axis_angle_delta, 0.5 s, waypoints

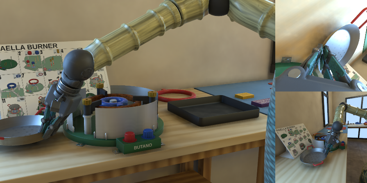R 726 360 33, 42 26 -87, 74 45 49, 6. Base. Camera -290 748 406, 80 -55 -24, -57 -82 0

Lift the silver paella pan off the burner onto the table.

position: -0.1 0.0 -1.0; rotation: -0.34 -0.82 -0.45 0.6; gripper: 0.0
base: 0.0 0.0 -0.1
